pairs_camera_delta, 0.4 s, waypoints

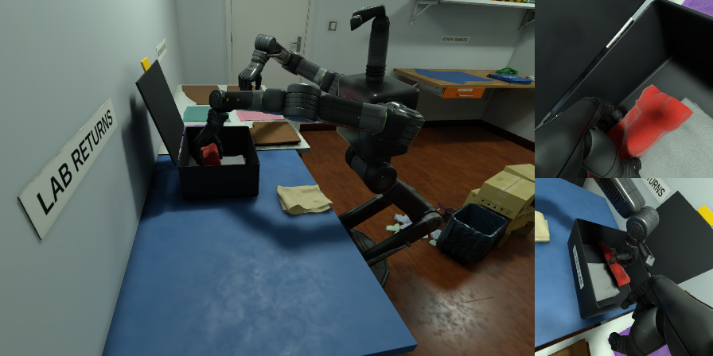R -65 -335 1150, -6 85 53, -57 41 -71, 24, tips 15 20 124, 15 74 126, 7 43 74, -10 40 66, -22 39 60. L -209 -74 1035, 23 86 46, 97 -26 0, 53, tips 16 -15 125, 21 -83 125, 4 -83 125, -13 -81 122, -28 -79 109. Base. Camera 577, 5 -84 -53

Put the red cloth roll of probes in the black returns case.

R: position x=+0 y=+0 z=+0 grip=+1 thumb thumb_x=+0 thumb_y=+0 thumb_z=+0 index index_x=+0 index_y=+0 index_z=+0 middle middle_x=+0 middle_y=+0 middle_z=+0 ring ring_x=+0 ring_y=+0 ring_z=-1 little little_x=+0 little_y=+0 little_z=-1 | L: position x=-2 y=+8 z=+6 rotation rx=+0.2 ry=+0.8 rz=-1.4 grip=-15 thumb thumb_x=+1 thumb_y=-21 thumb_z=-4 index index_x=+0 index_y=+13 index_z=-1 middle middle_x=+0 middle_y=+5 middle_z=-1 ring ring_x=+0 ring_y=+3 ring_z=+0 little little_x=+0 little_y=+0 little_z=+0 | base forward=+0 left=+0 turn_left=+0.0
